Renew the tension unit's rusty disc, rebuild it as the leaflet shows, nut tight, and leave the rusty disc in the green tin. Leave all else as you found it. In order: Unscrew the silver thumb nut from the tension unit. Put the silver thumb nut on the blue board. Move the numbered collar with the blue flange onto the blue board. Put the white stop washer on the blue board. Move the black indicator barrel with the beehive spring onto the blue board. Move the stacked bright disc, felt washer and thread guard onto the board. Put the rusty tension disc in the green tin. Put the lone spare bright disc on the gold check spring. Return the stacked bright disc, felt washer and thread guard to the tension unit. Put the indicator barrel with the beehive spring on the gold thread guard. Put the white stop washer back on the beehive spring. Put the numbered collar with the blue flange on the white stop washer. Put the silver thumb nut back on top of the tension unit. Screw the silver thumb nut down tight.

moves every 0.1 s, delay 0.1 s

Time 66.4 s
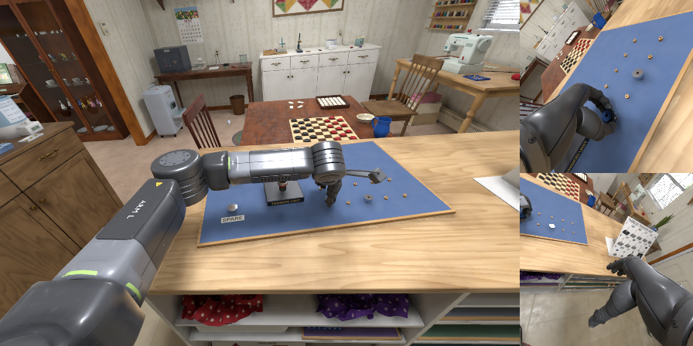C536 R603548267500600500551500586096t515488623i521606624m504606625r487607622l472604602e601503164 L545611363500600500459500409024t515473624i524434625m506433625r490457556l478458551e455562331 E531529

L500506498
L500511499
L500513499
L500510499
L500507498e504501500
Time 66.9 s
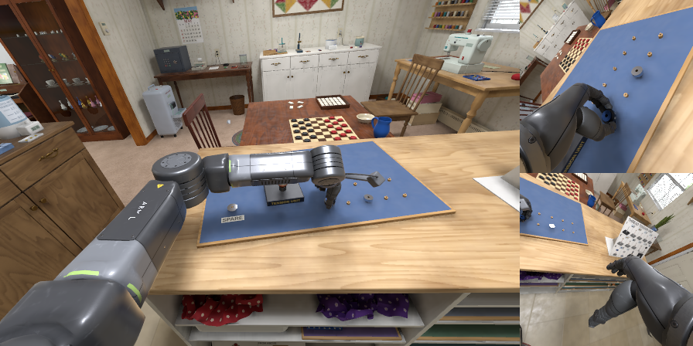C536 R603548267500600500551500586096t515488623i521606624m504606625r487607622l472604602e601503164 L545615363500600500459500409024t515473624i524434625m506433625r490457556l478458551e455564331 E531529

hold
L501500498
hold
hold
L500500498500499500500t500495499i500502500m500503500
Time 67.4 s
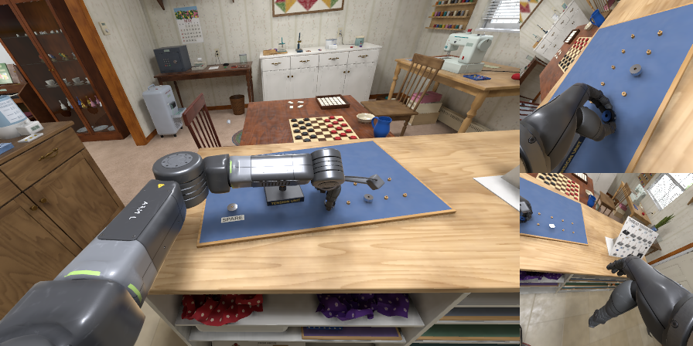C536 R603548267500600500551500586096t515488623i521606624m504606625r487607622l472604602e601503164 L545616363500600500459500409024t515473624i524434625m506433625r490457556l478458551e455563331 E531529

Lt500499500i500501500m500501500
L500500498500499500500t500501500i500499500m500499500
Lt500502500i500498500m500498500
L500503498t500502500i500497500m500498500
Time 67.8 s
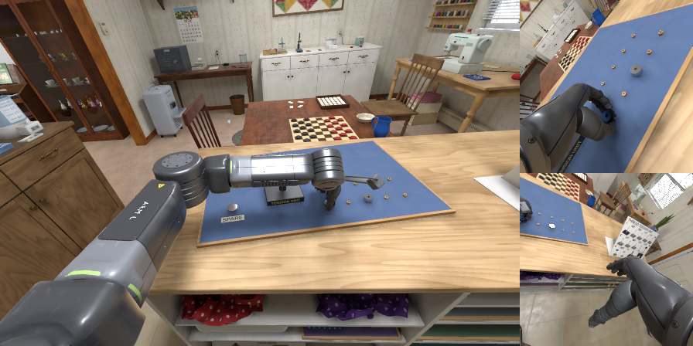C536 R603548267500600500551500586096t515488623i521606624m504606625r487607622l472604602e601503164 L545616363500600500460500408027t515475624i524433626m506432625r490457556l478458551e455563331 E531529

L500504498t500503500i500497500m500497500
L500504498t500505500i500495500m500495500r500500503l501502502
Li500495500r500501504l500501503
Lt500505500r500502507l501502505
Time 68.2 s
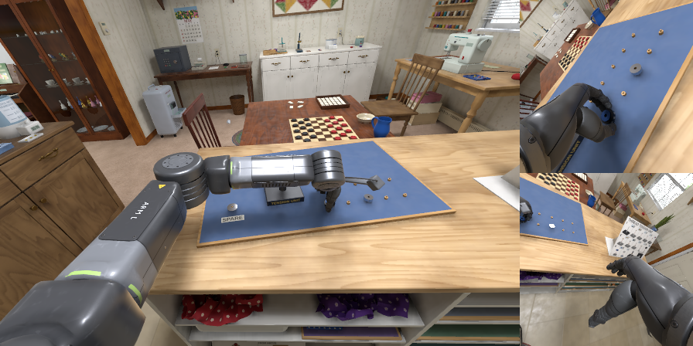C536 R603548267500600500551500586096t515488623i521606624m504606625r487607622l472604602e601503164 L545616363500600500460500408033t515477624i524429625m506428625r490458558l478459552e455564331 E531529

Li500497500l500501504
Lt501504500i500497500r500500503
L500496498t501504500r500500502l500500502
L500487498r500500502
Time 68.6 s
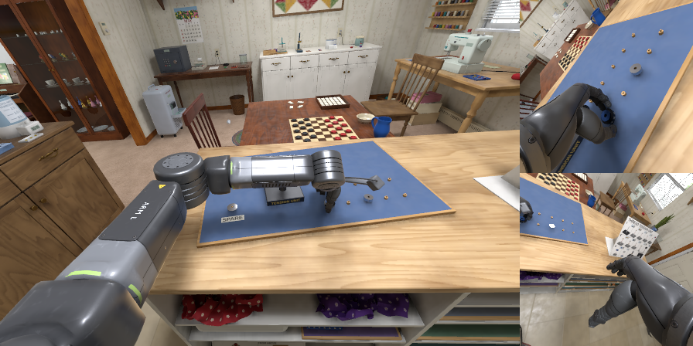C536 R603548267500600500551500586096t515488623i521606624m504606625r487607622l472604602e601503164 L545617363500600500460500408039t515480624i524426625m506426625r490459563l478460557e455564331 E531529

L495474501t500497500i500501500m500502500r500501502l501501502
L487464505t500491499i500504499m500504499r500500499l501500500
L476459511t499498500i500502500m500502500r500500501l500500502
L468461514t500499500m500501500l500500501e475482500
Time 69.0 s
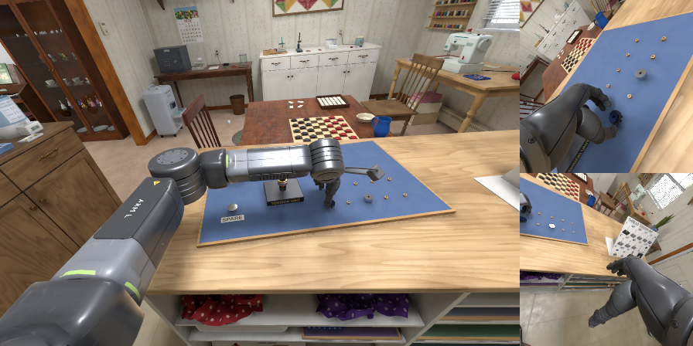C536 R603548267500600500551500586096t515488623i521606624m504606625r487607622l472604602e601503164 L542606365500600500460500408033t515477624i524428625m506429625r490460565l479461558e450558332 E531529

L462463517t500497500i500502500m500503500r499500500l501500500e469483498
L460465518500501500500t500498500i500503500m500502500r500500501l501500500
L457470518t500498500i500502500m500502500r500501500
L454479520m500501500r500500501l500500501
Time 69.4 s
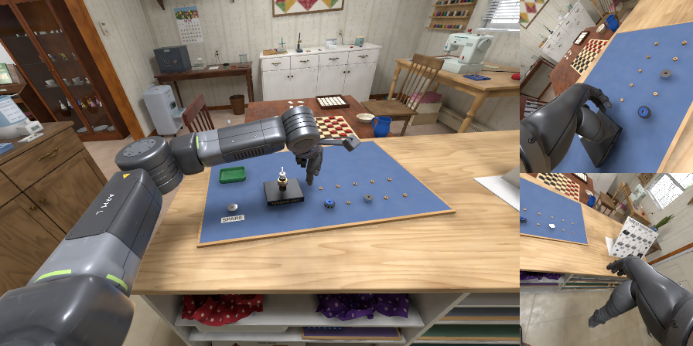C536 R603548267500600500551500586096t515488623i521606624m504606625r487607622l472604602e601503164 L527592372500600500460500408030t515476624i524430625m506431625r490460566l479461559e437553330 E531529

L457488519t500501500
L467495515t500496500i500502500m500502500r500500499l500500499
L479499509t500499500m500501500r500500499l500501500
L490500503i500501500l500501500
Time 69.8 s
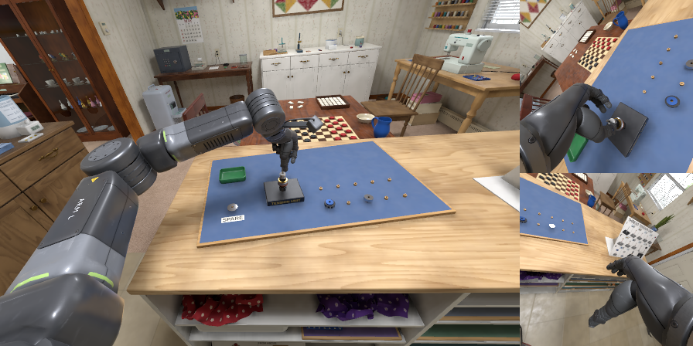C536 R603548267500600500551500586096t515488623i521606624m504606625r487607622l472604602e601503164 L512587379500600500460500409027t515474624i524431625m506433625r490460566l479461559e427553328 E531529

Lt500496499i500502499m500503499r500500499l500500499
Lt500501500i500499500m501500500r500500501l500499500
Lt500497500i500501500m500502500r500499500l500499500
L501501498t500494499i499503500m500503499r500500498l500499498
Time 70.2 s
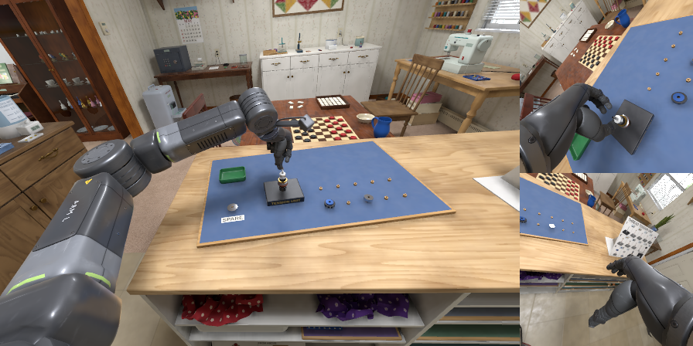C536 R603548267500600500551500586096t515488623i521606624m504606625r487607622l472604602e601504164 L510587380500600500460500409025t515473624i524432625m507434625r490460566l478461559e426553328 E531529

L501506498t501491498i499505499m499504498r500500497l501500497
L500511498t500502501i500499501m500498501r500500501l501501501e503502501
L500517498t499506502i501498501r500500502l500500502
L500518499l500500502
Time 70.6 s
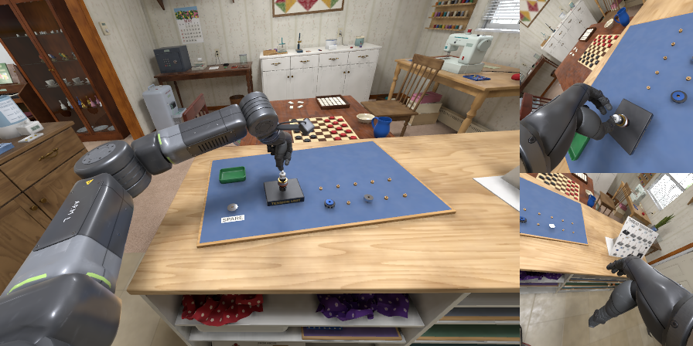C536 R603548267500600500551500586096t515488623i521606624m504606625r487607622l472604602e601504164 L510591380500600500460500408022t515471624i523433625m506434625r490460565l479461559e426553328 E531529

L501519498r500500501l500500501
L501516498t500496500i500503500m500503500
L500510498t500493500i500506500m500505500
L500505498m500506500
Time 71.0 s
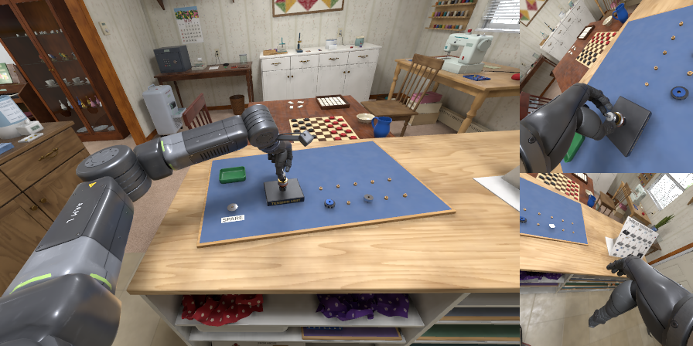C536 R603548267500600500551500586096t515488623i521606624m504606625r487607622l472604602e601503164 L510597380500600500460500408018t515469625i524436626m506436626r490460566l479461560e426556328 E531529

Lt500495500i500506500m500506500
Lt500498499i500501499m500501499
Lt501494498i499502499m500502498r500500499l500500499
Lt501490497i499503499m500503498r500500497l501500497
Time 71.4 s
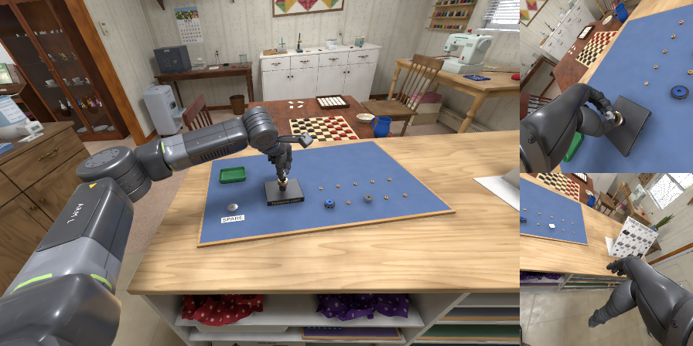C536 R603548267500600500551500586096t515488623i521606624m504606625r487607622l472604602e601503164 L510597380500600500460500409012t515467624i524439625m506439625r490460566l479461559e425556328 E531529

Lt501490497i499504499
L500496498m500504499r500500497l501499497
L500488499i499505498r500500497l501500497
L501479499t500493498i500504499r500500497l500500498
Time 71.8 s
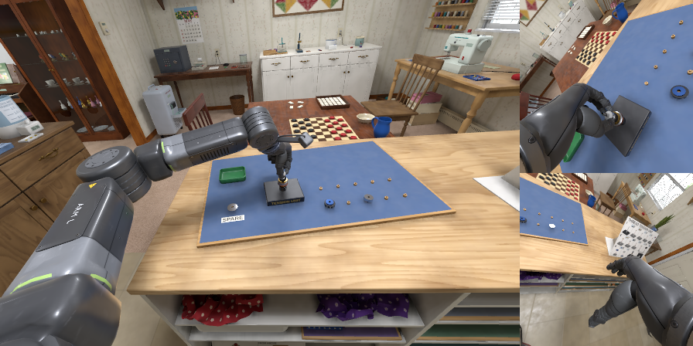C536 R603548267500600500551500586096t515488623i521606624m504606625r487607622l472604602e601503164 L510596380500600500460500409011t515465624i524440625m506440625r490460562l479460556e425556328 E531529

L501474498r500500497l500500498
L506475498r500500497l500500498
L516481500t501492498i499503499l500499498
L526489501e530491507
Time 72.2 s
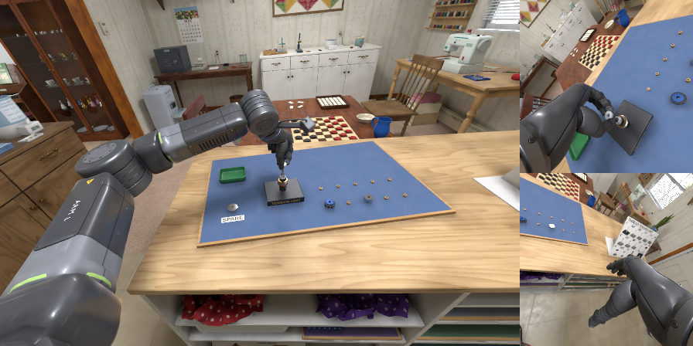C536 R603548267500600500551500586096t515488623i521606624m504606625r487607622l472604602e601503164 L513586380500600500460500409011t515466624i524440625m506440625r491460559l479460553e429552328 E531529

L532498501r499499498l500499499e534495507
L533507501
L530516501
L527523501i499504499r500498499l500499499
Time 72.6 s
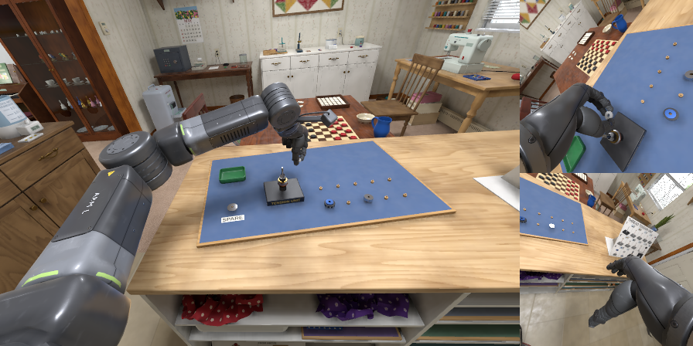C536 R603548267500600500551500586096t515488623i521606624m504606625r487607622l472604602e601503164 L525588381500600500460500409011t515466624i524440625m506440625r490459557l479459552e440551331 E531529

L523526501
L522529500
L520529500
L520530499
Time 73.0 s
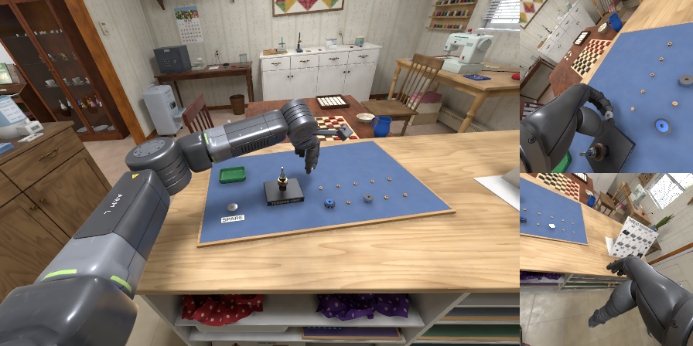C536 R603548267500600500551500586096t515488623i521606624m504606625r487607622l472604602e601503164 L534599382500600500460500409011t515466624i524440625m506440625r490458556l478458551e448556331 E531529

L520530500
L519528500e525512499
L517525499e522510498
L512517499
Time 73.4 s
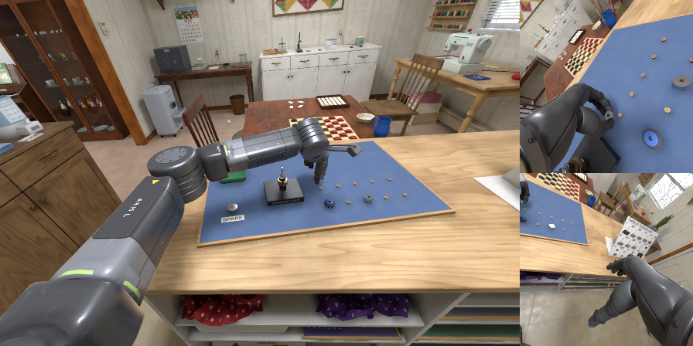C536 R603548267500600500551500586096t515488623i521606624m504606625r487607622l472604602e601503164 L541610383500600500460500409011t515466624i524440625m506440625r490458556l478458551e455560331 E531529

L506509498
hold
hold
hold
hold
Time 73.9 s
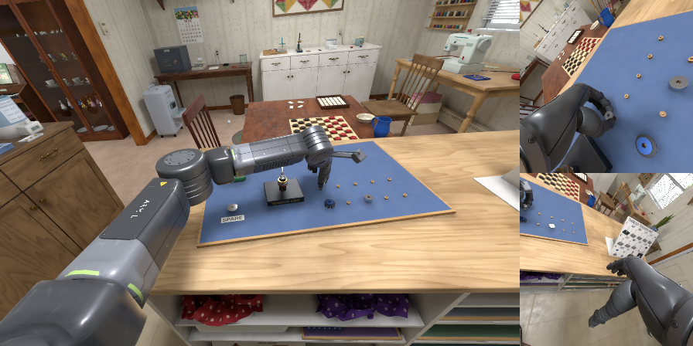C536 R603548267500600500551500586096t515488623i521606624m504606625r487607622l472604602e601503164 L543612383500600500460500409011t515466624i524440625m506440625r490458556l478458551e457562331 E531529

hold
L499506498
L499511498
L499513498
L499510498
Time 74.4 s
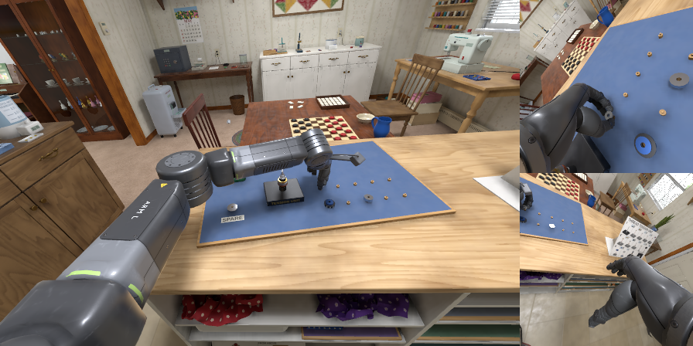C536 R603548267500600500551500586096t515488623i521606624m504606625r487607622l472604602e601503164 L542615383500600500460500409011t515466624i524440625m506440625r490458556l478458551e457563331 E531529

hold
L500503498
hold
hold
hold
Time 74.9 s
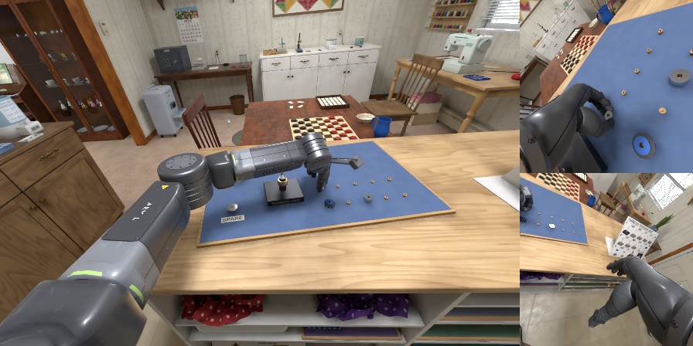C536 R603548267500600500551500586096t515488623i521606624m504606625r487607622l472604602e601503164 L542617383500600500460500409011t515466624i524440625m506440625r490458556l478458551e457564331 E531529

Lt500496499i500502499m500502499
L500500498500499500500t500501500i500501500m500501500
Li500499500m500499500
Lt500502500i500498500m500498500
Lt500502500i500497500m500497500
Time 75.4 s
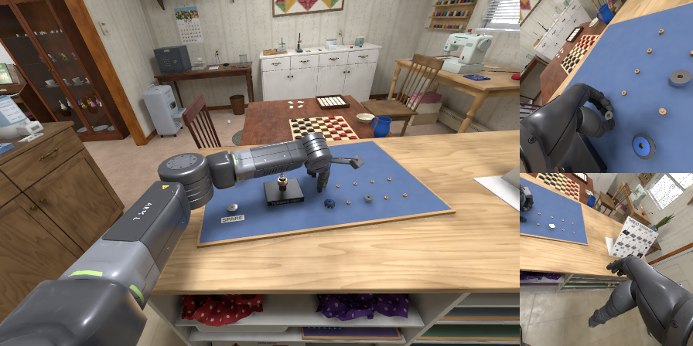C536 R603548267500600500551500586096t515488623i521606624m504606625r487607622l472604602e601503164 L542616383500600500460500408014t515467624i524438625m506438625r490458556l478458551e457564331 E531529

Lt500503500i500497500m500497500
Lt500506500i500495500m500495500r500500503l500501503
Lr500501504
Lr500503504l501502506
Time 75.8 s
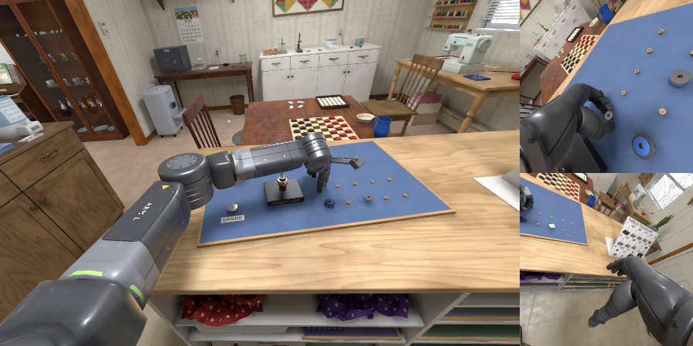C536 R603548267500600500551500586096t515488623i521606624m504606625r487607622l472604602e601503164 L542616383500600500460500408024t514472624i524433625m506433625r490458559l478459553e457564331 E531529

Lr500501505
L500496498r500501505l500500503
L500488498r500499503l500500502
L495476497r500500502l500500502
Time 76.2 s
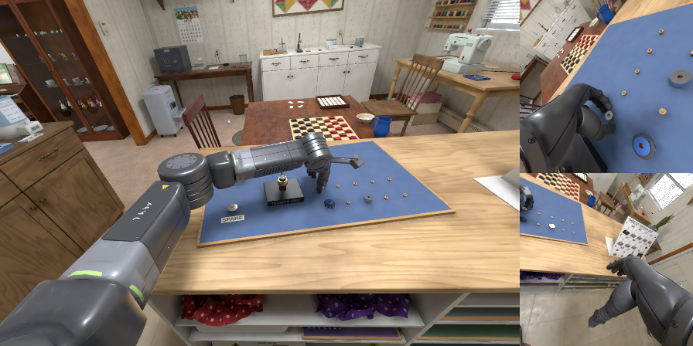C536 R603548267500600500551500586096t515488623i521606624m504606625r487607622l472604602e601503164 L543615383500600500460500408026t514474624i524433625m506433625r490460564l478460558e457563331 E531529

L487466496r500500502
L478460496e483482501
L471459495e478481501
L466460495e472482499
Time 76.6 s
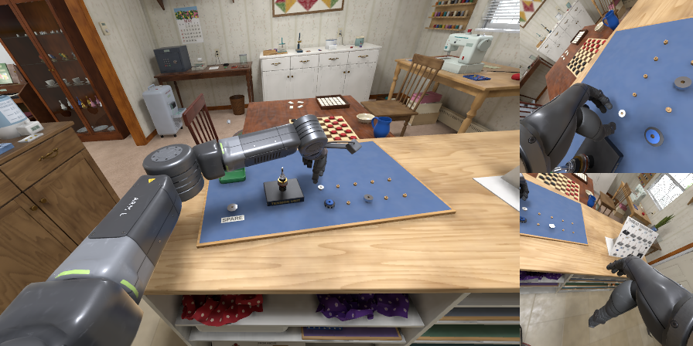C536 R603548267500600500551500586096t515488623i521606624m504606625r487607622l472604602e601503164 L535601382500600500460501408026t514474624i524433625m506433625r490460566l478461559e449557332 E531529

L463463495500501501500
L461469495
L456479494
L459489494t501501500i500499500m500499500
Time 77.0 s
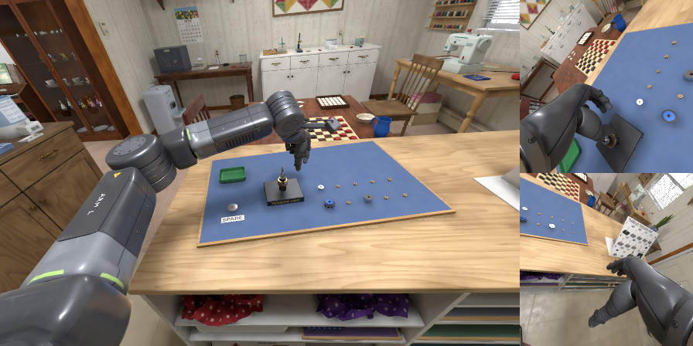C536 R603548267500600500551500586096t515488623i521606624m504606625r487607622l472604602e601503164 L520588381500600501460501409026t514474624i524433625m506433625r490460566l478461559e435552330 E531529

L467496495
L480499496
L490501497
hold
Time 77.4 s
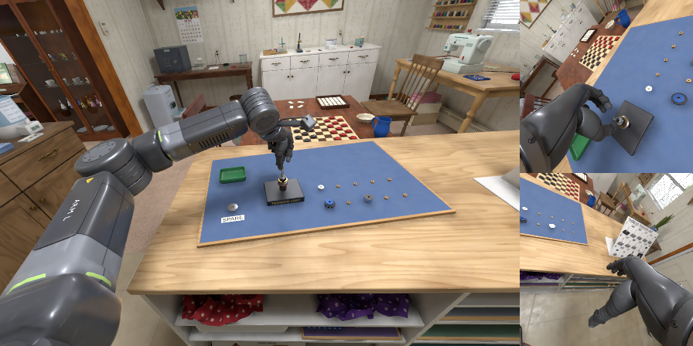C536 R603548267500600500551500586096t515488623i521606624m504606625r487607622l472604602e601504164 L510587380500600501460500409028t515475624i524432625m506432625r490460566l478461559e426552328 E531529

hold
hold
L501508498
L501515498
L500524498
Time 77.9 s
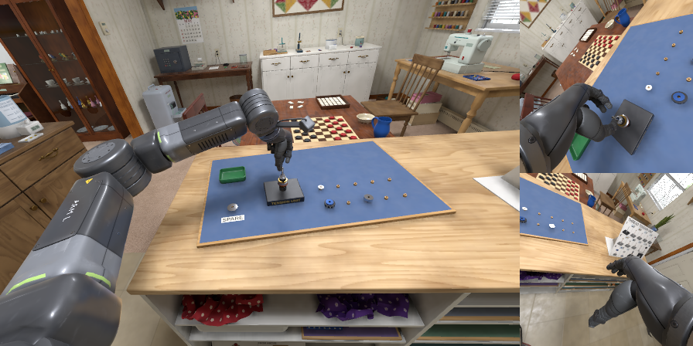C536 R603548267500600500551500586096t515488623i521606624m504606625r487607622l472604602e601504164 L510590380500600500460500408028t515475624i524432625m506432625r490460566l478461559e426554328 E531529

L500527499
L500527498e502509501
L501521498500501499500t500497500i500503500m500503500
L500512498t500492500i500509500m500509500
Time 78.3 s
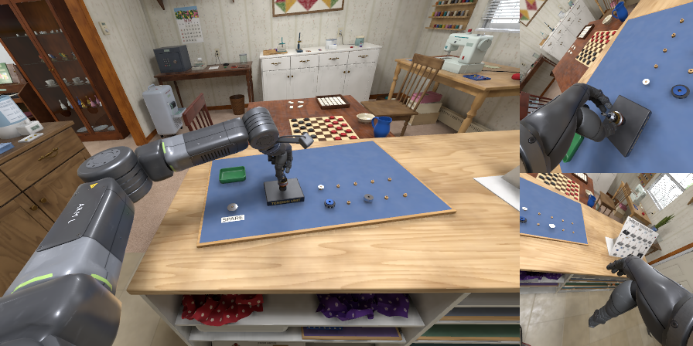C536 R603548267500600500551500586096t515488623i521606624m504606625r487607622l472604602e601503164 L510599380500600500459500409027t515474624i524432625m506432625r490460566l478461559e425556327 E531529

L500506498500500500500t500495500i500505500m500503500
Lt500494499i499503499m500503499r500500499l501500499
Lt500491498i499503499m500504498r500500497l501500497
Lt501489497i499505499m499506498
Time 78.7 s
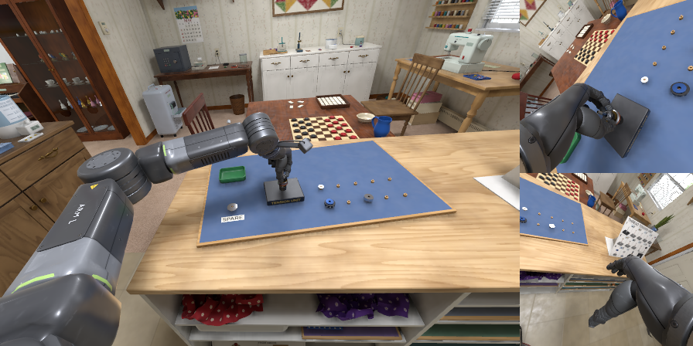C536 R603548267500600500551500586096t515488623i521606624m504606625r487607622l472604602e601503164 L510601380500600500459500409016t515468624i524438625m507437625r490460565l479460558e425557328 E531529

Li499505499r500500497
Li499505498m500507498r500500497l500500498
Li499505498l500500498
L500495498r500500497l500500498
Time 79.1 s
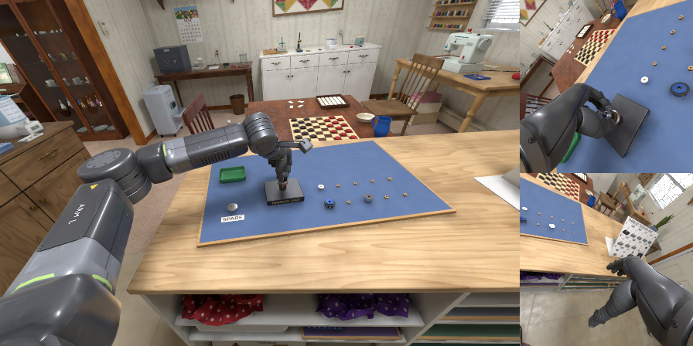C536 R603548267500600500551500586096t515488623i521606624m504606625r487607622l472604602e601503164 L510600380500600500459500409014t515468624i523439625m506438625r490460561l479460555e425557327 E531529

L500489498t500490497r500500497l500499498
L500482498
L500480498r500499497l500499498
L500481498
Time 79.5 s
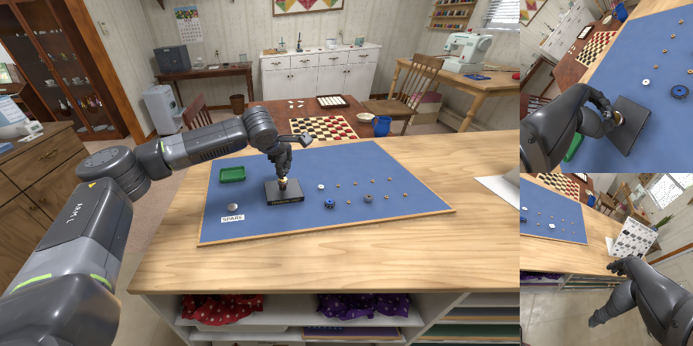C536 R603548267500600500551500586096t515488623i521606624m504606625r487607622l472604602e601503164 L510595380500600500459500409014t515468624i523439625m507438625r490460558l479459553e425555328 E531529

L501483498
L501488498r499499499l500499499
L501491498
L500494498
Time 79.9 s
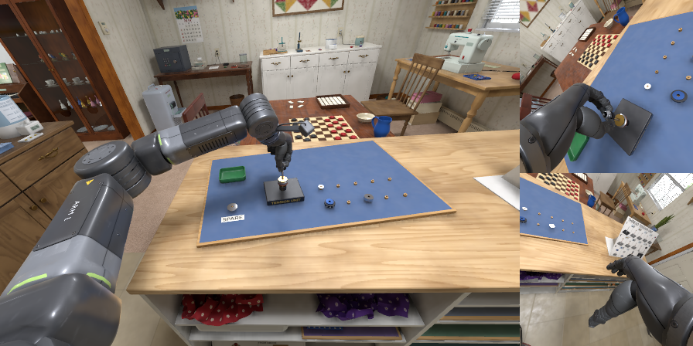C536 R603548267500600500551500586096t515488623i521606624m504606625r487607622l472604602e601503164 L510590379500600500459500409014t515468624i523439625m507438625r490459557l478458551e426553328 E531529

L500494498r500498499
L500493499
L501490499
L509489499
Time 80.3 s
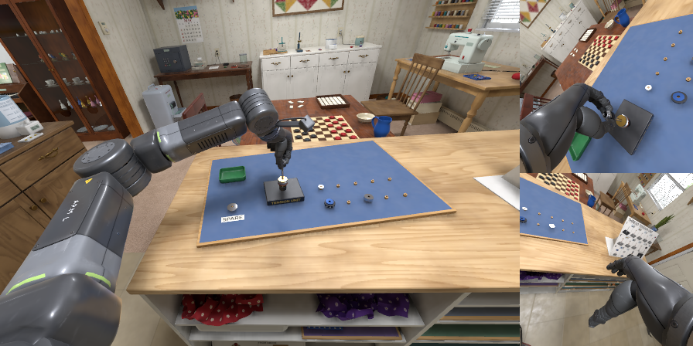C536 R603548267500600500551500586096t515488623i521606624m504606625r487607622l472604602e601503164 L510587380500600500459500409014t515468624i523439625m507438625r490457556l478458551e427552328 E531529

L518489499e522491505
L528493500e532493507
L532498502
L533506502
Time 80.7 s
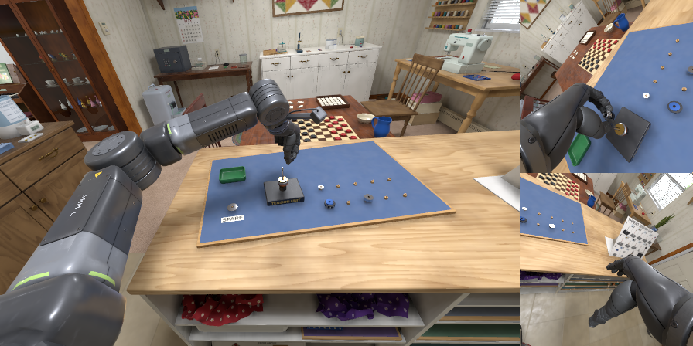C536 R603548267500600500551500586096t515488623i521606624m504606625r487607622l472604602e601503164 L520584381500600500459500409014t515468624i523439625m507438625r490457556l478458551e436550330 E531529

L532511501
L530516500
L528519500
L527521501
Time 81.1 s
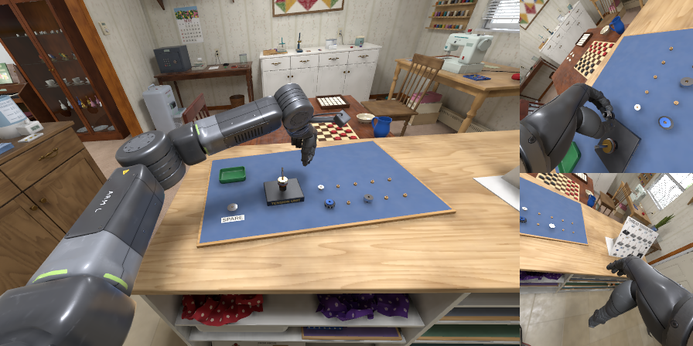C536 R603548267500600500551500586096t515488623i521606624m504606625r487607622l472604602e601503164 L531589382500600500459500409014t515468624i523439625m507438625r490457556l478458551e447552331 E531529

L527522501
L527522501
L526522500
L525521500
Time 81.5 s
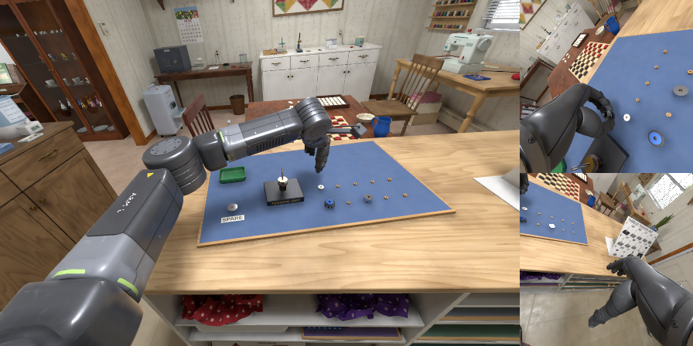C536 R603548267500600500551500586096t515488623i521606624m504606625r487607622l472604602e601503164 L542598383500600500459500409014t515468624i523439625m507438625r490457556l478458551e457556331 E531529

L526521500e533508496
L526522500
L526521500
L524520500
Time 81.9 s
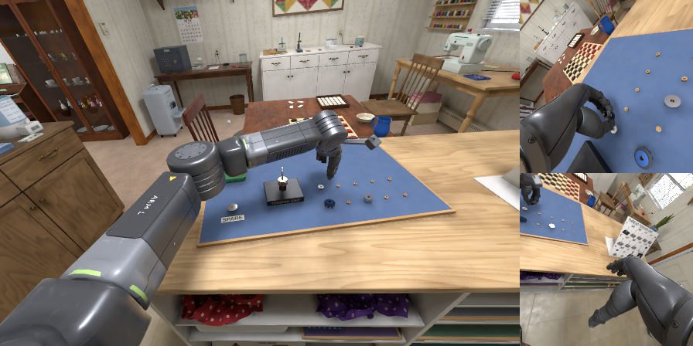C536 R603548267500600500551500586096t515488623i521606624m504606625r487607622l472604602e601503164 L552606384500600500459500409014t515468624i523439625m507438625r490457556l478458551e467559330 E531529

L520517500
L512511499i500504499m499506497
hold
L500500497
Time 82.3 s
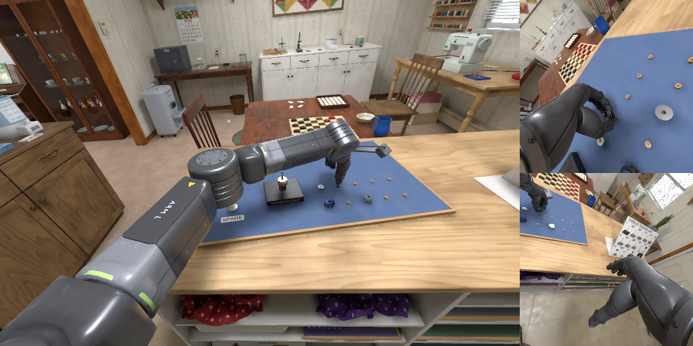C536 R603548267500600500551500586096t515488623i521606624m504606625r487607622l472604602e601503164 L557611384500600500459500409013t515467624i524439625m506439625r490457556l478458551e474561328 E531529

hold
hold
Lt501492498i499504499m500503499
Lt501494498i499503499
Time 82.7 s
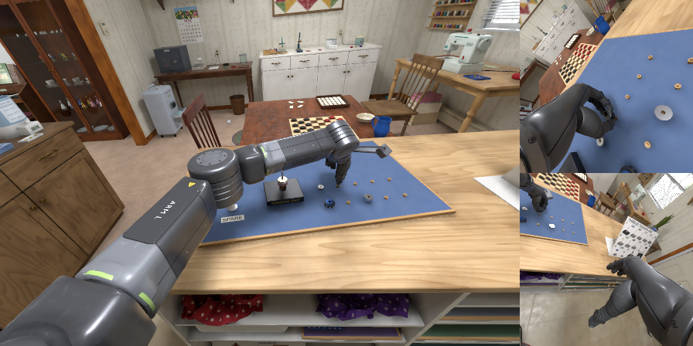C536 R603548267500600500551500586096t515488623i521606624m504606625r487607622l472604602e601503164 L557611384500600500459500409013t515467624i524439625m506439624r490457556l478458551e474561328 E531529

L499505498
L499510497
L499512497m500503499
L499510497
